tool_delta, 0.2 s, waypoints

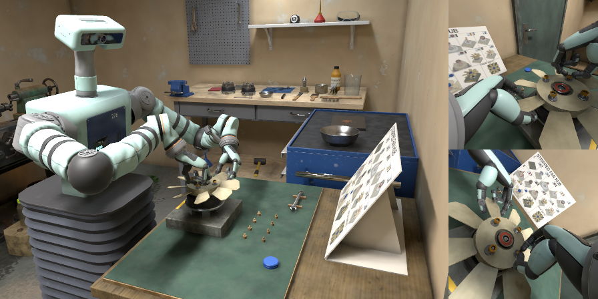R -93 444 981, 0 100 1, 98 0 -19, 0, tips 15 29 90, 15 48 92, 6 37 53. L -22 463 1073, -46 76 -45, -70 0 71, 20, tips 13 -16 105, 13 -62 106, 5 -36 61. Base. Camera 583, -1 32 95, 100 4 0

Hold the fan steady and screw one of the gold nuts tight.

R501501500499499527499t501506497i501493497m500500500 L499500500500500500499t500500500i500502500m500500500 B500500500
